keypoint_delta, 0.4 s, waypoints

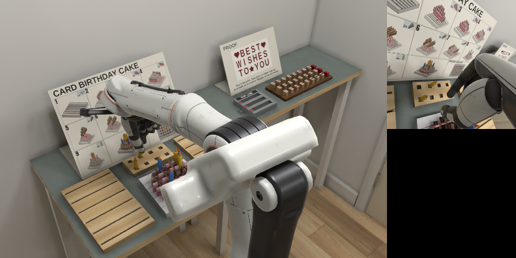R -154 832 978, 11 99 -2, 8 1 100, 7, tips 21 46 177, 22 87 178, 9 61 105, -14 57 94, -30 56 84. Base. Camera 973, 0 62 78, 100 0 0

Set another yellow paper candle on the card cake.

R468554514505500508501499500t500500500i499499500m500500500r500500500l500501499 B500500500
